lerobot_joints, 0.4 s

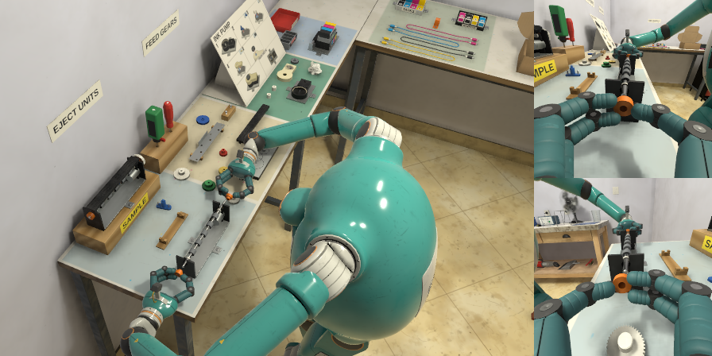R joints 37 55 -45 92 148 -58 -8, 404 -96 910, -8 99 -13, 100 7 -1, 13, tips 0 -17 130, 12 12 131, -12 12 131. L joints 43 75 -68 88 0 63 145, 403 218 909, 6 -99 -11, -100 -6 -1, 12, tips 0 17 130, 12 -15 130, -12 -10 131. Torso joints 481. Base. Camera -81 910 2149, 24 -65 -72, -92 -39 5
{"right_j1.pos": 36.7, "right_j2.pos": 55.3, "right_j3.pos": -44.9, "right_j4.pos": 91.6, "right_j5.pos": 148.3, "right_j6.pos": -57.7, "right_j7.pos": -8.5, "right_grip.pos": 10, "right_thumb_x.pos": 0.0, "right_thumb_y.pos": -17.3, "right_thumb_z.pos": 129.9, "right_index_x.pos": 11.5, "right_index_y.pos": 12.3, "right_index_z.pos": 131.1, "right_middle_x.pos": -11.5, "right_middle_y.pos": 12.5, "right_middle_z.pos": 130.9, "left_j1.pos": 43.4, "left_j2.pos": 74.9, "left_j3.pos": -67.5, "left_j4.pos": 88.2, "left_j5.pos": 0.4, "left_j6.pos": 62.5, "left_j7.pos": 144.6, "left_grip.pos": 10, "left_thumb_x.pos": 0.0, "left_thumb_y.pos": 17.4, "left_thumb_z.pos": 130.0, "left_index_x.pos": 11.5, "left_index_y.pos": -14.5, "left_index_z.pos": 130.1, "left_middle_x.pos": -11.5, "left_middle_y.pos": -9.7, "left_middle_z.pos": 130.8, "t1.pos": 480.9, "forward.pos": 0.0, "left.pos": 0.0, "turn_left.pos": 0.0}

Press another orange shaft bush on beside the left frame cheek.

{"right_j1.pos": 35.0, "right_j2.pos": 54.9, "right_j3.pos": -43.4, "right_j4.pos": 93.8, "right_j5.pos": 146.6, "right_j6.pos": -54.2, "right_j7.pos": -7.1, "right_grip.pos": 0, "right_thumb_x.pos": 0.0, "right_thumb_y.pos": -10.2, "right_thumb_z.pos": 125.9, "right_index_x.pos": 11.5, "right_index_y.pos": 6.8, "right_index_z.pos": 128.2, "right_middle_x.pos": -11.5, "right_middle_y.pos": 5.8, "right_middle_z.pos": 127.4, "left_j1.pos": 44.8, "left_j2.pos": 74.8, "left_j3.pos": -68.4, "left_j4.pos": 89.3, "left_j5.pos": -1.4, "left_j6.pos": 60.3, "left_j7.pos": 145.9, "left_grip.pos": 0, "left_thumb_x.pos": 0.0, "left_thumb_y.pos": 9.7, "left_thumb_z.pos": 125.7, "left_index_x.pos": 11.5, "left_index_y.pos": -3.4, "left_index_z.pos": 122.7, "left_middle_x.pos": -11.5, "left_middle_y.pos": -5.1, "left_middle_z.pos": 128.5, "t1.pos": 481.6, "forward.pos": 0.1, "left.pos": -0.1, "turn_left.pos": 0.0}
